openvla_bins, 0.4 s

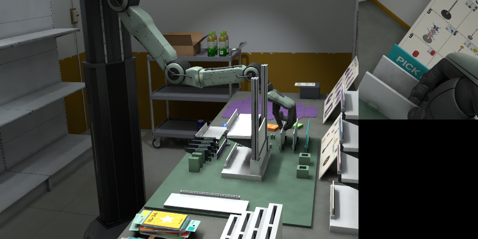R 439 26 1896, 5 95 30, 95 5 -31, 0, tips 20 47 149, 31 66 150, 8 66 150, -14 48 78. Base. Camera 705, -5 -95 -30

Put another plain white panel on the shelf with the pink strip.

127 114 124 128 128 128 0 128 130 127 128 126 128 128 127 127 128 128 126 128 128 128
